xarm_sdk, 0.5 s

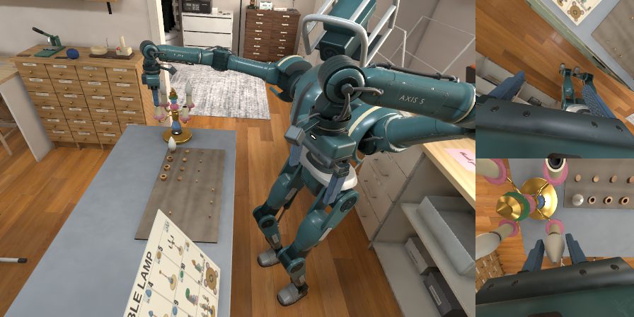R 559 -451 228, 0 1 -100, 18 98 1, 42. L 370 348 402, 0 0 -100, 0 -100 0, 110. Base. Camera 688 653 763, -34 -71 -62, -92 40 5
right.set_servo_cartesian([559.4, -450.7, 228.5, 179.7, 0.0, 169.8])
right.set_gripper_position(324)
left.set_servo_cartesian([369.9, 348.2, 401.6, -180.0, 0.0, 0.1])
left.set_gripper_position(850)
base.move(0.0, 0.0, 0.0)

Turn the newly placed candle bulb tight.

right.set_servo_cartesian([559.5, -450.6, 228.7, 179.7, 0.0, 169.8])
right.set_gripper_position(235)
left.set_servo_cartesian([370.0, 348.3, 401.6, -180.0, 0.0, 0.1])
base.move(0.0, 0.1, 0.0)
